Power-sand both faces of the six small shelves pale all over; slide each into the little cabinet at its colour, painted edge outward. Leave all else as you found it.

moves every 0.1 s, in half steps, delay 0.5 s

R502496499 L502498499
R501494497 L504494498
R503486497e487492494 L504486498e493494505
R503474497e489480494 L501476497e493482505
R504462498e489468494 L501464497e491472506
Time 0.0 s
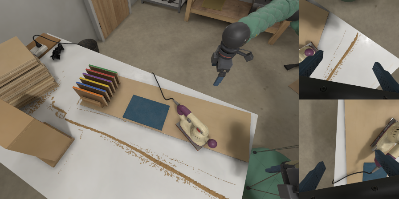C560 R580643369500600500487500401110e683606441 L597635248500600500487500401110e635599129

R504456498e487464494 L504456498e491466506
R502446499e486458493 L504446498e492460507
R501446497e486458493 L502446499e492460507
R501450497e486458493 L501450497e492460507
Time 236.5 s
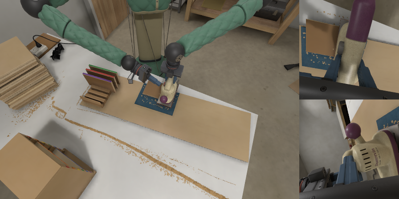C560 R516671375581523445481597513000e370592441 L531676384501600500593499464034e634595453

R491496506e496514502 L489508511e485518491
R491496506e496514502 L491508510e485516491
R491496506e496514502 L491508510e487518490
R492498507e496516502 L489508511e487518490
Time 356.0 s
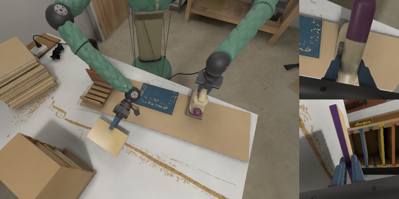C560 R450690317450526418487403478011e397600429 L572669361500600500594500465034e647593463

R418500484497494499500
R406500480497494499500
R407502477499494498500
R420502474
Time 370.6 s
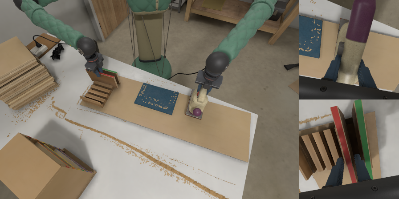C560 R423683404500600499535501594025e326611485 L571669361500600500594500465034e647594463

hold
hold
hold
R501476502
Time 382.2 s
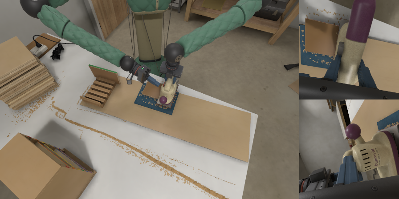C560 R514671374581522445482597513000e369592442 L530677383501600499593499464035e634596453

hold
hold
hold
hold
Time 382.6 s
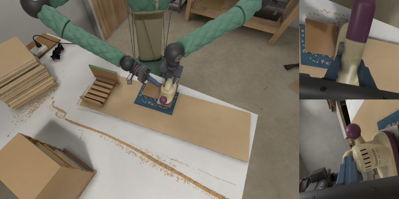C560 R515671374581522445482597513000e369592442 L530677383501600499593499464035e634596453

hold
R500496504 L500510506
R496496506 L499510507
R492496507 L495510509
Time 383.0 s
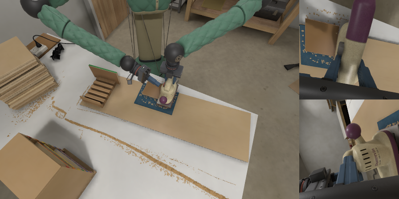C560 R515671374581522445482597513000e369592442 L530677383501600499593499464035e634596453

R492498507 L491510510
R491498506 L489510511
R491496506 L491508510
R491496506 L489510511
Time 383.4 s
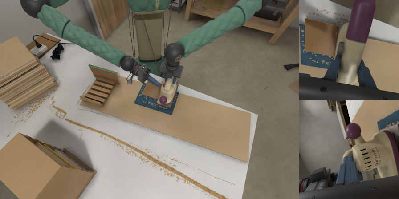C560 R514671374581522445482597513000e368592442 L530677383501600499593499464035e633596453

R492496507 L487510512
R490496508e500508500 L489508511
R491496506 L487510512
R491496506 L489510511
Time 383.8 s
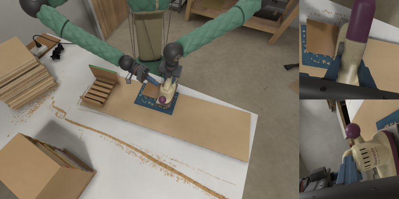C560 R513671375581522445482597513000e367593443 L529677384501600499593499464035e633596453

R492498507 L489510511
R492498507 L487510512
R491498506 L489510511
R491496506 L489510511
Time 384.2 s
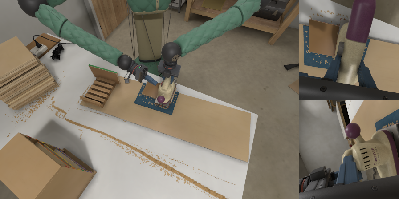C560 R510671376581522445482597513000e365592444 L527677385501600499593499464035e632596452

R492496507 L487510512
R492496507 L487510512
R492498507 L489508511
R491496506 L489510511
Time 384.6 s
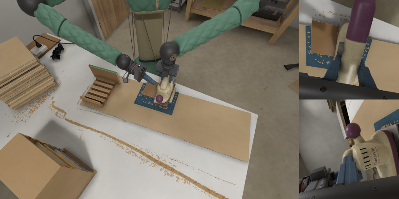C560 R508671377581522445482597513000e363592446 L525677385501600499593499464035e631596451

R490496506 L489510511
R491496506 L489508511
R492498507 L488510513
R492496507 L488510513
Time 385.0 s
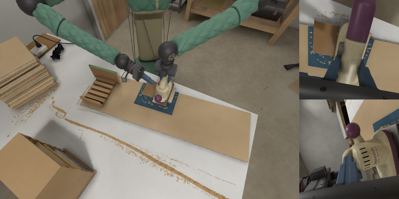C560 R507671378581522445482597513000e361593447 L523677386500600499593499464035e629596450

R492496507 L491508510
R494496507 L489510511
R494498507 L490510513
R492496507e500508500 L490508513
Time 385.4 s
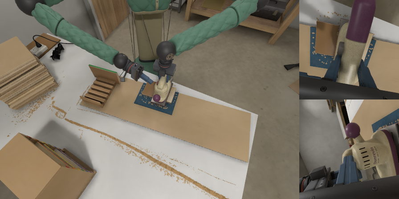C560 R505671379581522445482597513000e359593448 L521677387500600499593499464035e629596450

R492496507 L489510511
R491496506 L487510512
R491498506 L489508511
R492496507 L490510513
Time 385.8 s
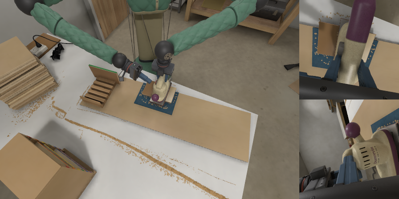C560 R502671380581522445482597513000e357594450 L519677388500600499593499464035e627596449

R494496507 L490510513
R494498507 L492510512
R494498507 L493510509
R491496506 L493510509
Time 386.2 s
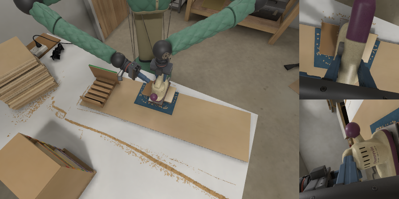C560 R500671380581522445482597513000e355593451 L517677388501600499593499464035e626596449

R491496506 L489510511
R492496507 L488510513
R494496507 L489510511
R494496507 L489510511
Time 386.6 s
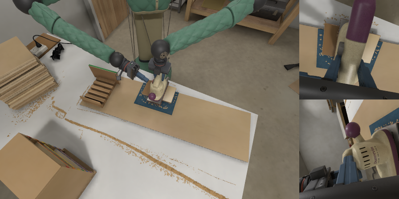C560 R498671382581522445482597513000e353594453 L515677389501600499593499464034e625596448

R492498507 L490510513
R492498507 L492510512
R492496507 L492510512
R492496507e500504500 L491510510
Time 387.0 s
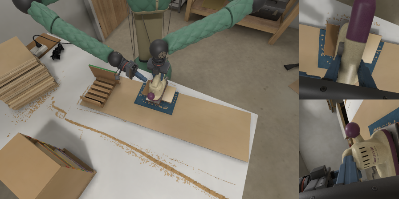C560 R496671382581522445482597513000e351594455 L513677390501600499593499464034e623596447

R494496507e499506498 L493510509
R496496506 L491510510
R494498507 L491510510
R492500507 L490510513
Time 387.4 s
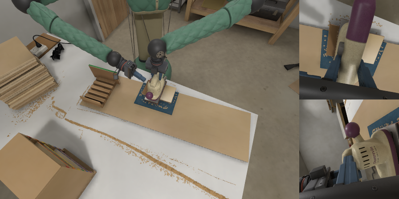C560 R494671383581522445482597513000e349595457 L511677391500600499593499464035e622596446

R491496506 L491510510
R491496506 L489510511
R492496507 L490510513
R492496507 L492508512
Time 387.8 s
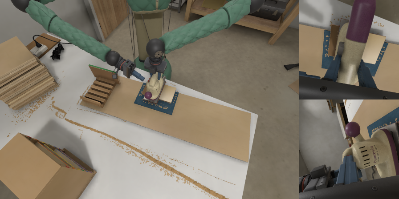C560 R493671384581522445482597513000e348594458 L509677391500600499593499464034e621596446

R494496507 L492510512
R494496507 L491510510
R494496507 L491510510
R494496507 L489510511
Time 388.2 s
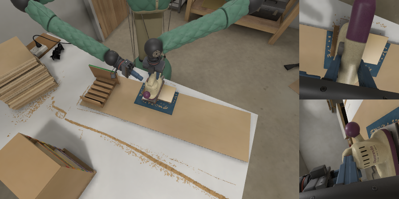C560 R490671385581522445482597513000e345595460 L507677392500600499593499464035e620596445

R492496507 L492510512
R494496507 L493510509
R496496506 L493510509
L491510510
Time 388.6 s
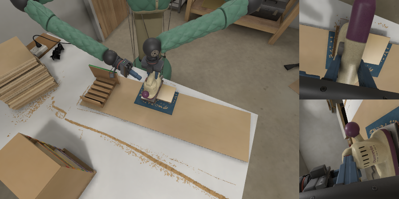C560 R488671386581522445482597513000e344596462 L505677393500600499593499464034e618596445

L494510511
hold
hold
hold
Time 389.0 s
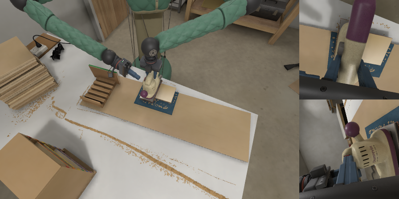C560 R486671387581522445482597513000e342596463 L503677394500600499593499464034e617596444

hold
hold
hold
hold
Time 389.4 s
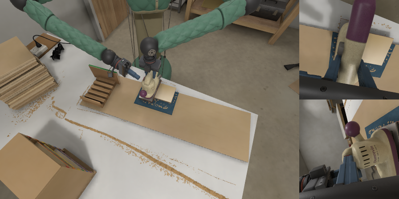C560 R486671387581522445482597513000e342596464 L502677394501600499593499464034e616596444

hold
hold
hold
hold
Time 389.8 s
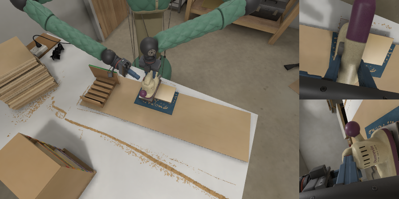C560 R486671387581522445482597513000e342596464 L502677394500600499593499464034e616597444

hold
hold
hold
hold
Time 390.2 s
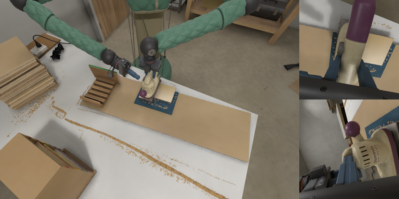C560 R486671387581522445482597513000e342596464 L502677394500600499593499464034e616597444

hold
hold
hold
hold
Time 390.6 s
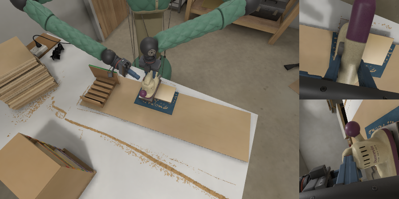C560 R486671387581522445482597513000e342596464 L502677394500600499593499464034e616597444

hold
hold
R503498503
R507498501
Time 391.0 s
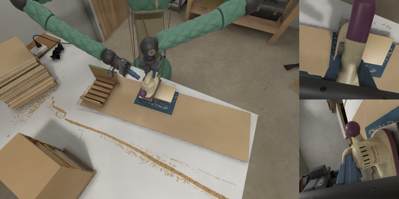C560 R486671387581522445482597513000e342596464 L502677394500600499593499464034e616597444

R514496498e518502480
R520496496
R526496494
R526498494
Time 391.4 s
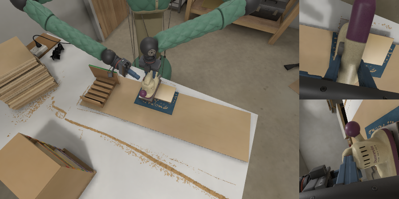C560 R486671387581522445482597513000e342596464 L502677394500600499593499464034e616597444

R524496495
R516496498
R512496502
R516496513
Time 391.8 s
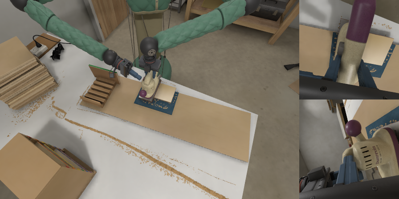C560 R490671385581522445482597513000e345595460 L502677394500600499593499464034e617597444

R519496525
R517496521
R511496511
R493498514e495506504
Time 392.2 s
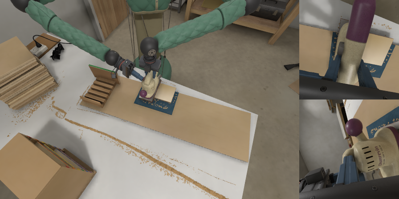C560 R492671385581522445482597513000e347595458 L502677394500600499593499464034e617597444

R474498521e476514521
R474496517
R489498509
hold
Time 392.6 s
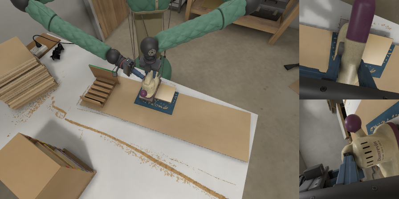C560 R493671387580522445482597513000e347594458 L503677394500600499593499464034e617597444

hold
R504496509500506500510 L500502506
R504496520501514502500 L500494506
R505496535503528503500 L500480506
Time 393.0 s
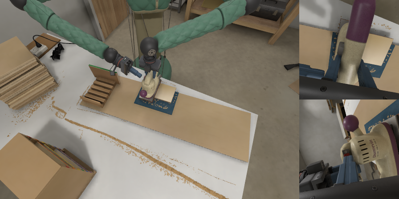C560 R489671390581522445482597513000e344594462 L503677394501600499593499464034e616596444

R504496548504538505509e527500476 L502464506
R504498557507544506500e518534482 L514452498e497494497
R501500562507548506509e521556478 L532450489e510490504
R505502561507548506500e543548461 L559464476e527492513
